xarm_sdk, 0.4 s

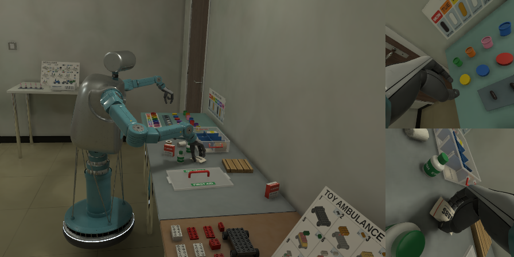R 579 -341 796, 14 -16 -98, 75 66 0, 44, tips 15 18 125, 21 77 125, 4 77 125. L 544 656 892, 1 0 -100, -98 -21 -1, 12, tips 15 -28 124, 15 -66 126, 6 -43 74. Base. Camera 162 -1910 1482, 22 93 -30, 98 -21 7
right.set_servo_cartesian([579.1, -340.7, 796.3, -180.0, 12.1, 131.4])
right.set_gripper_position(387)
right.move_thumb(15.0, 18.1, 124.6)
right.move_index(20.8, 76.9, 125.4)
right.move_middle(4.4, 76.7, 125.4)
left.set_servo_cartesian([543.8, 656.1, 891.7, -179.7, -0.3, -78.1])
left.set_gripper_position(108)
left.move_thumb(15.0, -27.6, 124.4)
left.move_index(15.0, -66.3, 125.8)
left.move_middle(6.2, -43.2, 74.1)
base.move(0.0, 0.0, 0.0)

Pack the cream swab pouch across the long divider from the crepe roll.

right.set_servo_cartesian([579.0, -340.6, 799.2, -179.8, 12.1, 131.4])
right.set_gripper_position(298)
right.move_thumb(15.1, 23.7, 123.5)
right.move_index(20.8, 71.9, 124.4)
right.move_middle(4.4, 72.4, 124.3)
left.set_servo_cartesian([543.9, 656.1, 891.7, -179.7, -0.2, -78.1])
left.set_gripper_position(106)
left.move_thumb(14.8, -27.5, 124.5)
left.move_index(14.8, -66.0, 125.7)
left.move_middle(6.1, -43.2, 74.2)
base.move(0.1, -0.2, 0.0)
